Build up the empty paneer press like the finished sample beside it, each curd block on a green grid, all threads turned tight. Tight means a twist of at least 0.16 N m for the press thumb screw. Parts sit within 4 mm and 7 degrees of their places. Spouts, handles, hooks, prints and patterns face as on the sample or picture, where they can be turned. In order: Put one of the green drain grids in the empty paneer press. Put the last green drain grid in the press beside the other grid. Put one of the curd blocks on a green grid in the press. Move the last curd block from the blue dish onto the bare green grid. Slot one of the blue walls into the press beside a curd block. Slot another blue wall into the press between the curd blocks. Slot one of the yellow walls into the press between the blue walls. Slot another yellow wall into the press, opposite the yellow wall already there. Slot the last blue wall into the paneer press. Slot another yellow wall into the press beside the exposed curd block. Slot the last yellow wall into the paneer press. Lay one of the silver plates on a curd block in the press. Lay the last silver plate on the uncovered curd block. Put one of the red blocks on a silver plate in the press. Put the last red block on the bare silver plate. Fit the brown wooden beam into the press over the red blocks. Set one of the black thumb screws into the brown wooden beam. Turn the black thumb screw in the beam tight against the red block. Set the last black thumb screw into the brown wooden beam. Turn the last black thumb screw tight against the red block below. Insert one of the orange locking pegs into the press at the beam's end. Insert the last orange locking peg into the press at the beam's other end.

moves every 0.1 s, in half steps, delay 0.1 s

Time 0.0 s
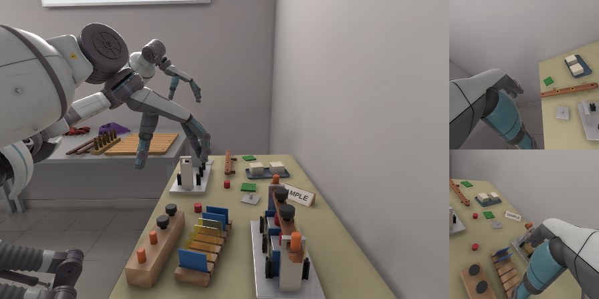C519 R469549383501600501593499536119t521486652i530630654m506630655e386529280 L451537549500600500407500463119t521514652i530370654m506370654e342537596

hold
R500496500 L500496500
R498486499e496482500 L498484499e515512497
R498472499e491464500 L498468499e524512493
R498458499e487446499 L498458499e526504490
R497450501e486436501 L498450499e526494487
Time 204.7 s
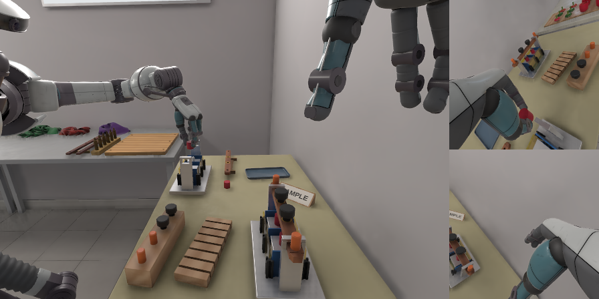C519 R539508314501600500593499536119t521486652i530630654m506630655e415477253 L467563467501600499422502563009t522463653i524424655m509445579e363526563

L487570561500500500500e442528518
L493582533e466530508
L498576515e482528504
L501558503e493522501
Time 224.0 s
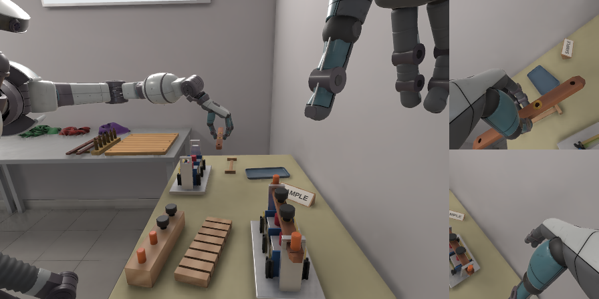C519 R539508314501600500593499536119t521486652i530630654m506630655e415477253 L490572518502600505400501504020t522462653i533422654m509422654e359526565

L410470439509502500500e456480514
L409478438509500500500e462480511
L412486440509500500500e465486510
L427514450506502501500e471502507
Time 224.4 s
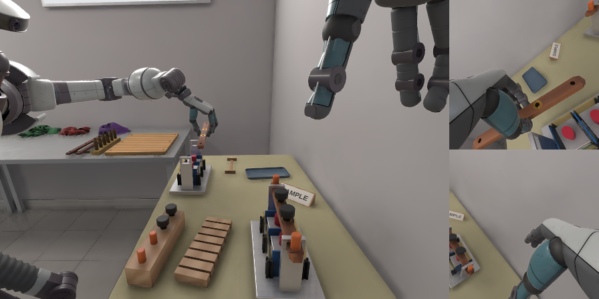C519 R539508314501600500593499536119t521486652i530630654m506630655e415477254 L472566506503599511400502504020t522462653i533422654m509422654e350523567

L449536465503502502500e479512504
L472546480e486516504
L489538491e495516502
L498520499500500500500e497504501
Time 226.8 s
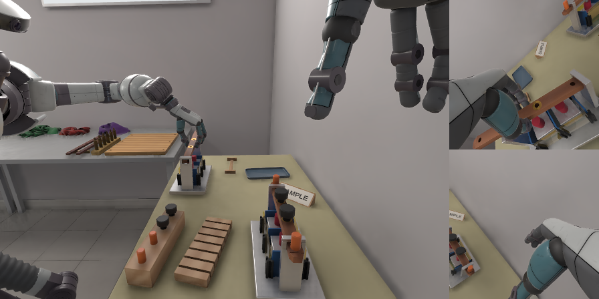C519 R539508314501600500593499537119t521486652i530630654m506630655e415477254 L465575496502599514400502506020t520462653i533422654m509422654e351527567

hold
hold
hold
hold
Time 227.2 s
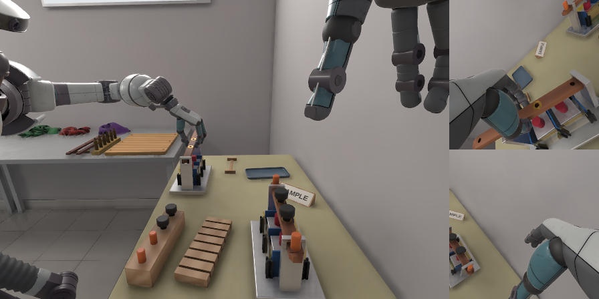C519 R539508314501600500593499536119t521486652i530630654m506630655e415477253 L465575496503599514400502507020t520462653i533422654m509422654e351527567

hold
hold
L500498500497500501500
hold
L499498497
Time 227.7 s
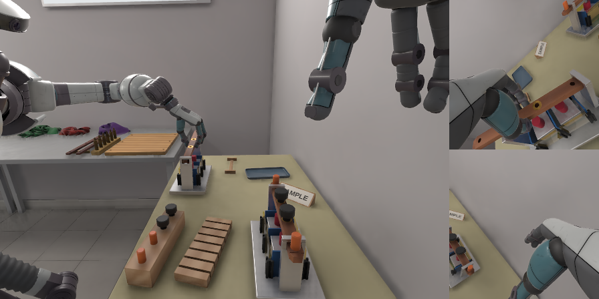C519 R539508314501600500593499536119t521486652i530630654m506630655e415477253 L465575496502599513400501506020t520462653i533422654m509422654e350527567

L498500495
L499500490
L500500488
L499498486
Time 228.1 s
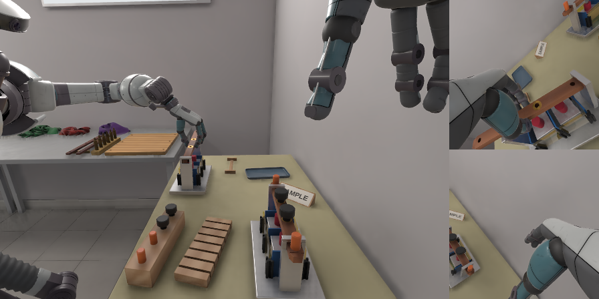C519 R539508314501600500593499537119t521486652i530630654m506630655e415477254 L465575496502599513400501506020t520462653i533422654m509422654e351527567

L498498499500500500500
Lt505473491
hold
hold
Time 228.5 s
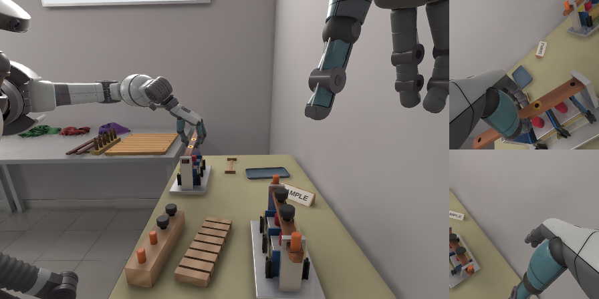C519 R539508314501600500593499536119t521486652i530630654m506630655e415477253 L465575496502599513400501506020t520462653i533422654m509422654e350527567

hold
hold
hold
L500498500498500499500
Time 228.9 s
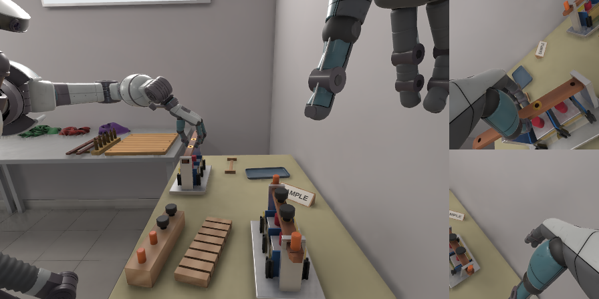C519 R539508314501600500593499536119t521486652i530630654m506630655e415477253 L465575496502599513400501506020t520462653i533422654m509422654e350527567

hold
L499500497
L499500493
L500500491
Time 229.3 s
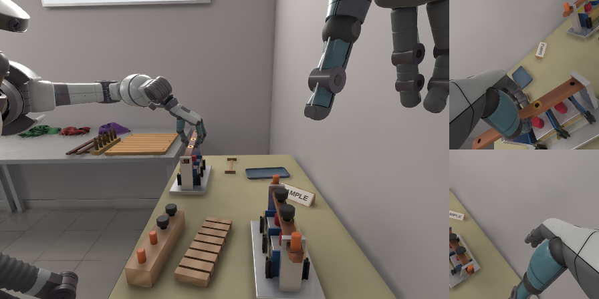C519 R539508314501600500593499536119t521486652i530630654m506630655e415477253 L465575496502599512400502506020t521462653i533422654m509422654e350527567

L500500491
L499500493
L499500493
hold
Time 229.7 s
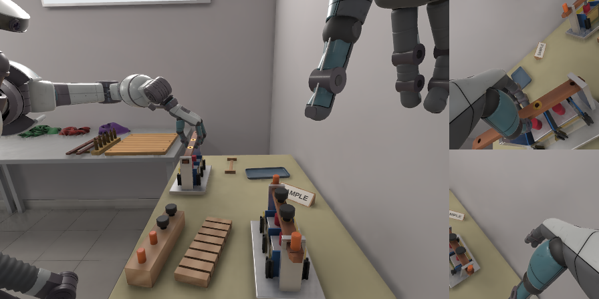C519 R539508314501600500593499536119t521486652i530630654m506630655e415477253 L465575494502599512400502506020t521462653i533422654m509422654e351527567

hold
hold
L499500490
L498500478500502500500
L497502464
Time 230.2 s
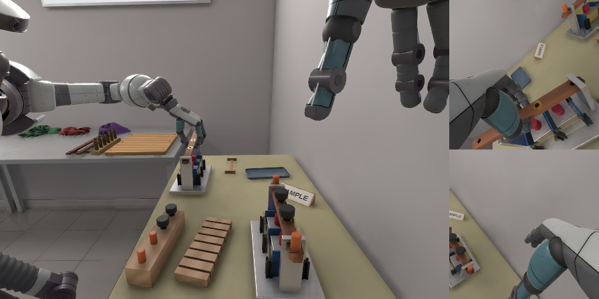C519 R539508314501600500593499536119t521486652i530630654m506630655e415477253 L465575493502599512400502506020t521462653i533422654m509422654e352527567

L497506455
L498508451
L499506449e539502487
L497504448e539500487
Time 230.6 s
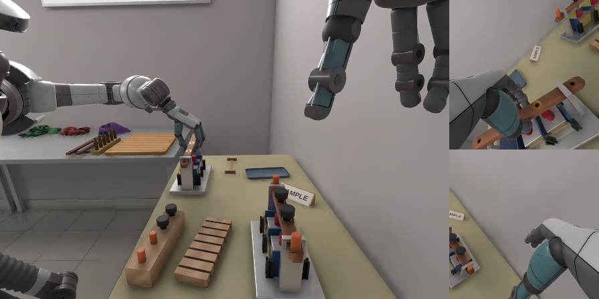C519 R539508314501600500593499536119t521486652i530630654m506630655e415477253 L464577484503599512400502507020t521462653i533422654m509422654e360529564

L496504450e536502488
L496508461495500502500
L497508476490500501500
L499510490486500501500
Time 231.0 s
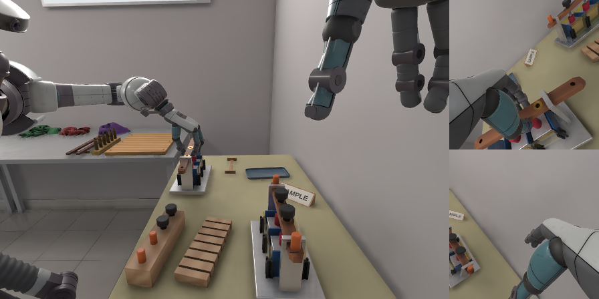C519 R539508313501600500593499536119t521486652i530630654m506630655e415477253 L464578475502599510400501507020t521463653i533422654m509422654e365530562

L500508500484500500500
L500506504484500500500
L501504503488500500500
hold
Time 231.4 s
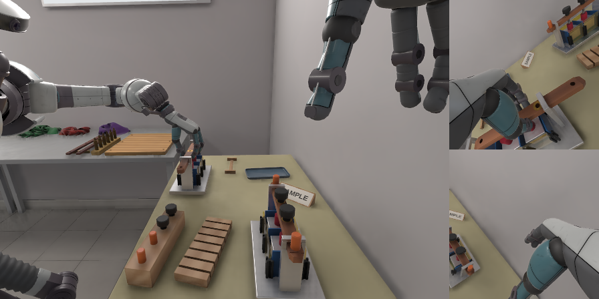C519 R539508314501600500593499536119t521486652i530630654m506630655e415477253 L464579474502600500400502507020t522463653i533422654m509422654e360532564

L500500500
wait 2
L500500500
L500498500501500498500
L499496502504500497500
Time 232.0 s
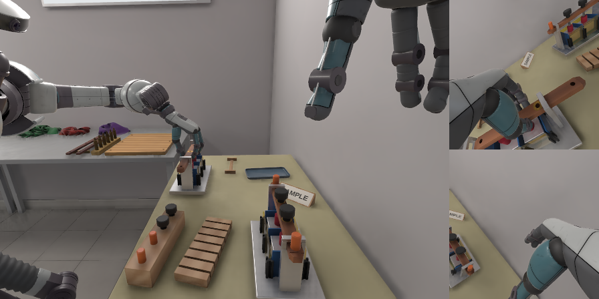C519 R539508314501600500593499536119t521486652i530630654m506630655e415477253 L464580474502600499400502507020t522463653i533422654m509422654e360532564

L500496504
L502498508503500499500
L501498510
L500498512
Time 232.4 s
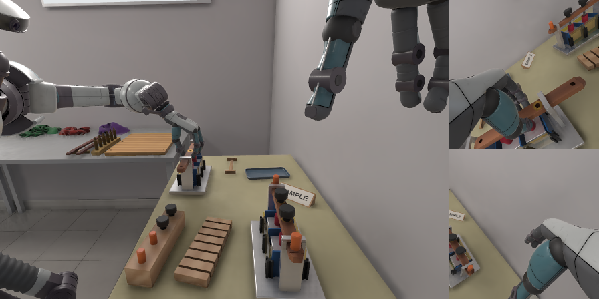C519 R539508314501600500593499536119t521486652i530630654m506630655e415477253 L464579475503600501400503507020t522463653i533422654m509422654e359532564

L499500513
L501500514
L500500512
L500498512
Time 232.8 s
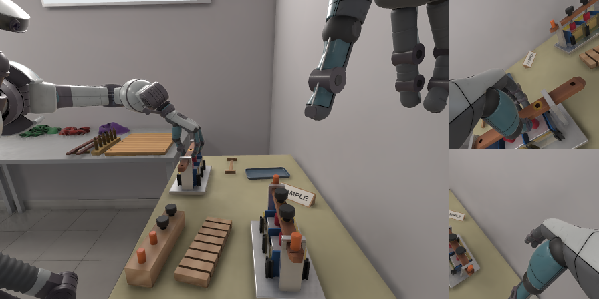C519 R539508314501600500593499536119t521486652i530630654m506630655e415477253 L464579478503600501400503507020t522463653i533422654m509422654e357532565

L500500512
L500500512
L501500510
L501498510
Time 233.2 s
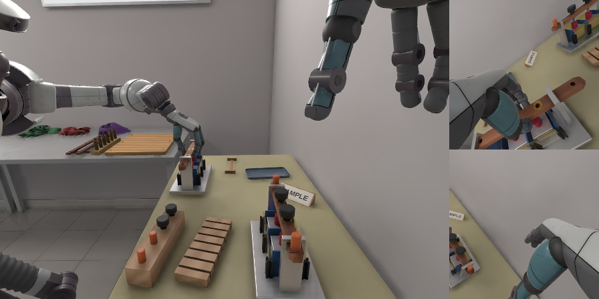C519 R539508314501600500593499536119t521486652i530630654m506630655e415477253 L464579480503600501400503507020t522463653i533422654m509422654e356532565

L500498512
L500500512t502473491i499513496
L500500512
L502500513
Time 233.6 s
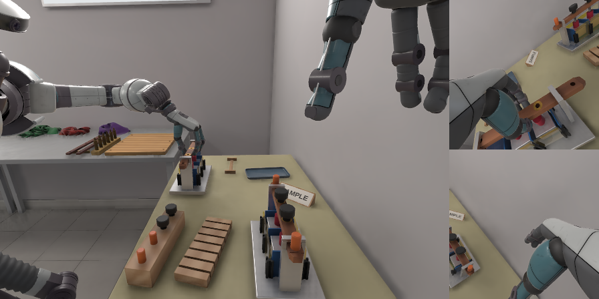C519 R539508314501600500593499536119t521486652i530630654m506630655e415477253 L464579482503600501400503507020t521463653i533422654m509422654e354532566

L501500514
L500500512e492492502
L500500512
L501498510
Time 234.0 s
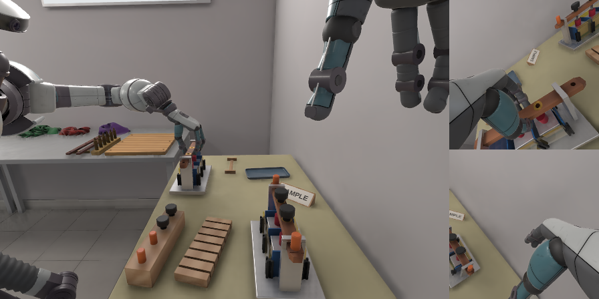C519 R539508314501600500593499536119t521486652i530630654m506630655e415477253 L464579485503600501400503507020t521463653i533422654m509422654e353531566

L500500512
L500500512
L501500510
L500500504
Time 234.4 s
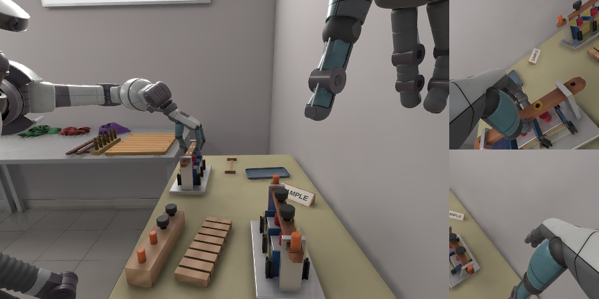C519 R539508314501600500593499536119t521486652i530630654m506630655e415477253 L464579487503600501400503507020t521463653i533422654m509422654e351531566

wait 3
Lt501486496i499507498m500508497
Lt499500500i500501500m500501500
Lt500501500i500499500m500499500
hold
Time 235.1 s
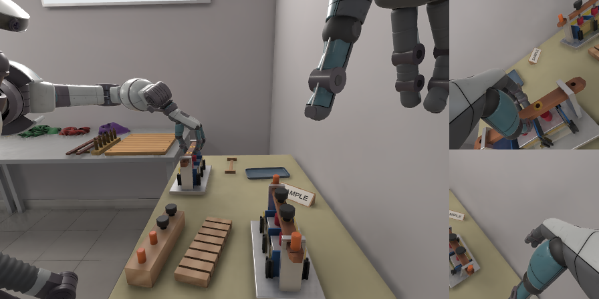C519 R539508314501600500593499536119t521486652i530630654m506630655e415477253 L464579488503600501400503507023t521465653i534422654m509422655e351531567

Lt500500499i500499500m500499500
Li500499500m500499500
Lt500504500i500495500m500495500
Lt500506500i500493500m500493499
hold
Lt500502500i500498500
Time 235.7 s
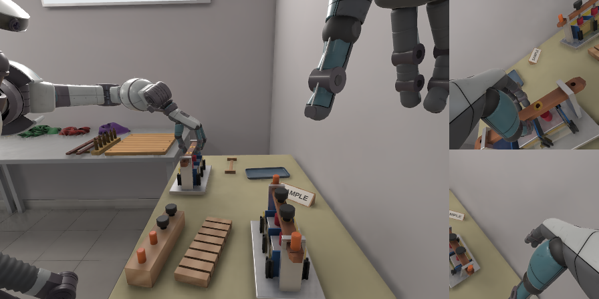C519 R539508314501600500593499536119t521486652i530630654m506630655e415477253 L464579488503600501400503507034t521470653i534415654m509415654e351531567

hold
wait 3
L500488500
L500476500
L500468500
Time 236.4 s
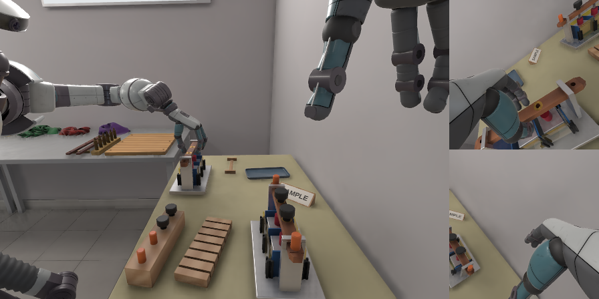C519 R539508314501600500593499536119t521486652i530630654m506630655e415477253 L464578488503600501400503507037t521471653i534414654m509413654e351530567

L500470500
L500480500
hold
hold
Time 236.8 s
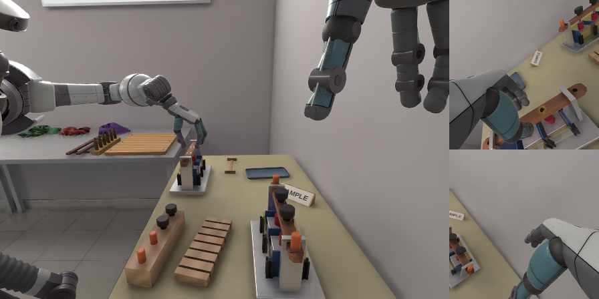C519 R539508314501600500593499536119t521486652i530630654m506630655e415477253 L464573488503600501400503507037t521471653i534414654m509413654e351528567

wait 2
Lm500500501
Lt500504501i499494502m499505498
Lt500517503i496481503m498520484
Lt500528502i492468501m498532460
Lt500536498i490467497m500523454
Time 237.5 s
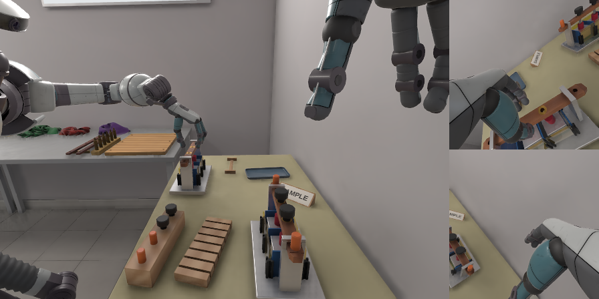C519 R539508314501600500593499536119t521486652i530630654m506630655e415477253 L464573488503600501400503507047t521481655i531400657m508428643e351528567

Lt501527496i493477495m501510464
Li496489496m501501478
Lt500505498m501501489
hold
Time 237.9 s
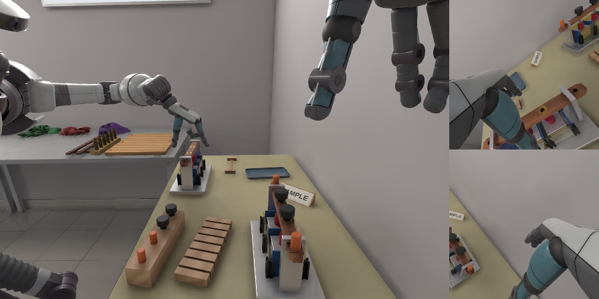C519 R539508314501600500593499536119t521486652i530630654m506630655e415477253 L464573488503600501400503507082t522513652i522375654m508445596e351528567

L500498500t499499500i499502500m500500498
L501486498t500496501i499505500
L499474493500502500500t500493502i499507500
L499466470500508500500t500490501i500506499e521482496
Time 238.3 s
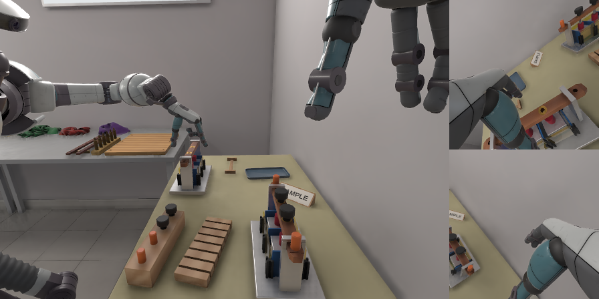C519 R539508314501600500593499536119t521486652i530630654m506630655e415477253 L464572488503600501400503507078t521512652i522382656m508446593e351528567

L496470441500516500500t500489500e538482489
L498484409499526502500t500489500i500505499e558492482
L496500392499530502500t500490500i500507500e568502476
L495512385499532502500t500489500i500510500e576508471
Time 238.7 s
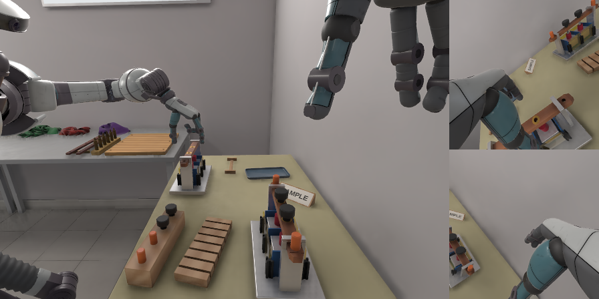C519 R539507314501600500593499536119t521486652i530630654m506630655e415477253 L464566474503600501402502520059t522497653i521390655m508445593e362526564

L493512384500532500500t500489500i500510500e578510468
L493510384500534500500t500489500i500510500e580510462
L494508382499534502500t500490500i500510500e582508459
L496510383499534502500t500490500i500505500e583508454
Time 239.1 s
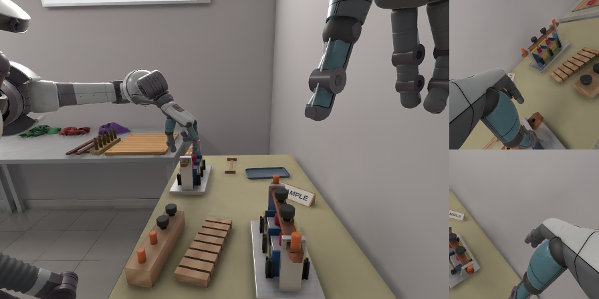C519 R539508314501600500593499536119t521486652i530630654m506630655e415477254 L463569454502600501408502538042t522485653i521401655m508445593e374527559

L496512383499532502500t500498500i500505500e582510452
L495510385499532502500t500498500e583510445
L493510384499532502500t500501500e583510441
L493510384497532501500t500496499i501505499m500500499e580510435
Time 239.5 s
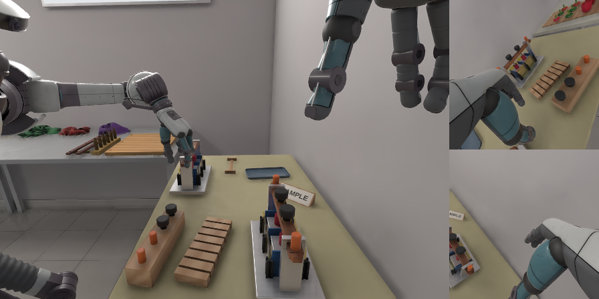C519 R539508314501600500593499536119t521486652i530630654m506630655e415477254 L462571430501600501419500559032t521479653i522408655m508446593e391528549

L493510384498534499500t500499500i500500499m500500501e577510431
L495512385500532500500i500501500m500500501e577512424
L495520390499530502500t500499500i500498500e571516425
L497536411499524502500i500499500
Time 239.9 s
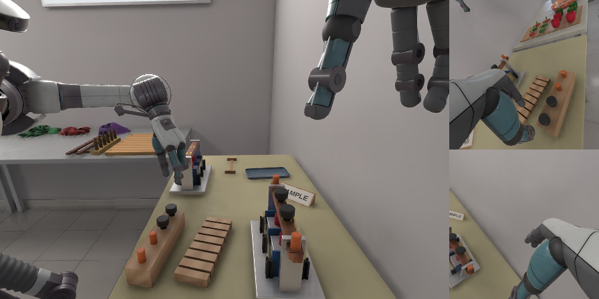C519 R539508314501600500593499536119t521486652i530630654m506630655e415477254 L461573404500600501436500577029t521477653i522410655m508446593e411531531

L497554439498518499500
L499552470498510499500
L499540490
L500520500
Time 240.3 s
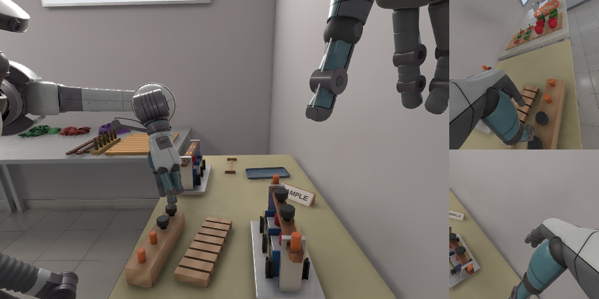C519 R539508314501600500593499536119t521486652i530630654m506630655e415477254 L461583393500600501445499584028t522476653i522409654m508446593e415537525

hold
hold
L500500500
hold
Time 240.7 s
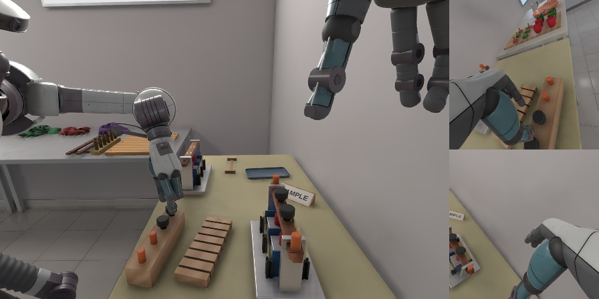C519 R539508314501600500593499536119t521486652i530630654m506630655e415477253 L461584393500600500445500584028t522476653i522409654m508446593e415538525

hold
hold
L499500502
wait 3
L493510496
L485522490
